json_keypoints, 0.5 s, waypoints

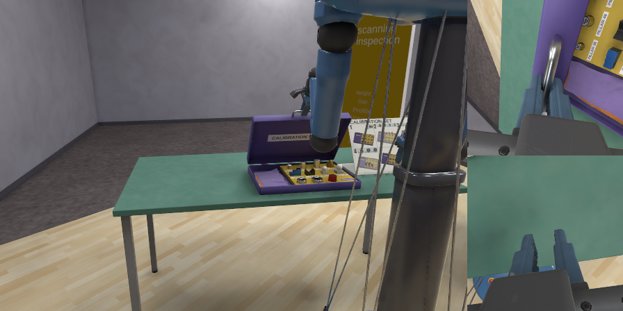R 416 -289 128, 34 0 -94, 0 -100 0, 22. L 552 141 343, 63 2 -78, -78 0 -63, 10. Base. Camera -932 661 594, 95 -12 -29, -13 -99 -1
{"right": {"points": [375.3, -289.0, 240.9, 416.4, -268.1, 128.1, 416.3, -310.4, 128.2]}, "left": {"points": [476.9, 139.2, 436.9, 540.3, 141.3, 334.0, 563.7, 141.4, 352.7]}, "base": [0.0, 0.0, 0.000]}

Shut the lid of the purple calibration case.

{"right": {"points": [375.2, -289.6, 240.8, 416.3, -268.6, 128.0, 416.2, -311.0, 128.1]}, "left": {"points": [446.9, 137.7, 416.6, 510.9, 138.9, 314.2, 532.2, 139.1, 331.2]}, "base": [0.1, -0.1, 0.000]}
